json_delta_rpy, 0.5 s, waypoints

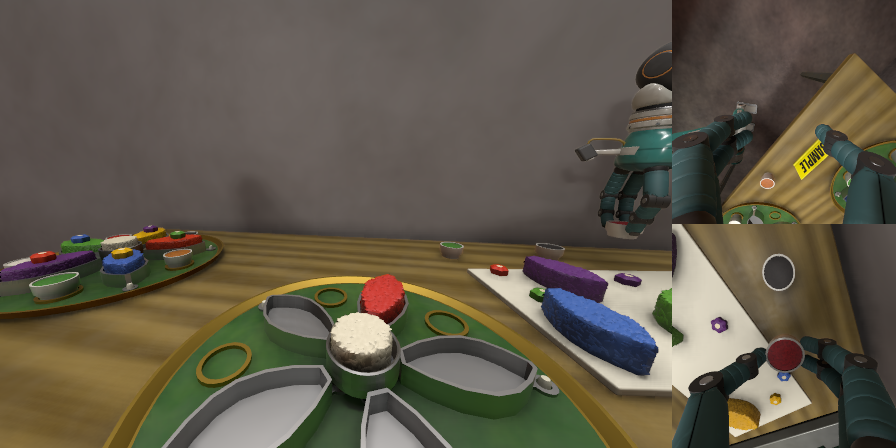R 416 -603 83, 1 1 -100, 69 -72 0, 34, tips 0 -26 145, 12 25 147, -12 25 147. L 304 442 154, 0 1 -100, 99 17 0, 70, tips 0 44 145, 12 -43 146, -12 -43 147. Base. Camera 187 -25 169, 94 -26 -23, -26 -96 0

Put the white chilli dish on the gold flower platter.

{"right": {"position": {"x": -15.1, "y": 174.8, "z": 9.7}, "rotation": {"roll": 0.0, "pitch": 0.3, "yaw": 32.4}, "grip": 0.15, "thumb": {"thumb_x": 0.0, "thumb_y": 8.4, "thumb_z": -2.0}, "index": {"index_x": 0.0, "index_y": -5.1, "index_z": -1.7}, "middle": {"middle_x": 0.0, "middle_y": -6.1, "middle_z": -1.2}}, "left": {"position": {"x": 0.1, "y": 0.1, "z": -0.2}, "thumb": {"thumb_x": 0.0, "thumb_y": -0.1, "thumb_z": -0.1}, "middle": {"middle_x": 0.0, "middle_y": -0.7, "middle_z": -0.1}}, "base": {"forward": 0.0, "left": 0.1, "turn_left": 0.0}}
